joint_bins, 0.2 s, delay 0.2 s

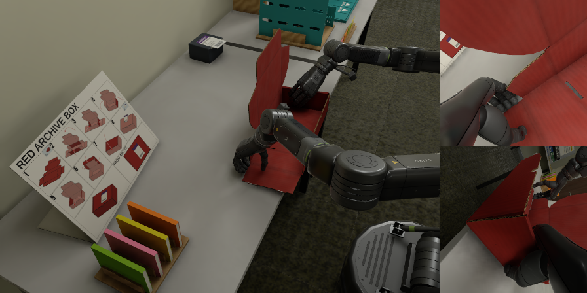R joints 66 40 -51 93 79 -61 -61, 602 -133 809, 49 2 -87, -1 100 2, 7, tips 15 34 124, 21 56 124, 4 55 125, -12 56 122, -27 56 109. L joints 109 40 -111 83 79 -58 51, 622 225 800, -20 -1 -98, -98 -4 20, 40, tips 15 -20 124, 21 -74 125, 4 -74 125, -12 -75 122, -27 -77 109. Torso joints 177. Base. Camera 327 964 1647, 35 -63 -69, -89 -46 -3

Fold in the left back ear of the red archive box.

128 128 128 128 128 128 128 18 127 123 129 128 128 128 128 131 129 128 130 128 128 128 128 128 128 129 125 130 128 125 106 128 128 128 128 127 129 128 128 128 128 128 128 128 128 128 128 128 128 128
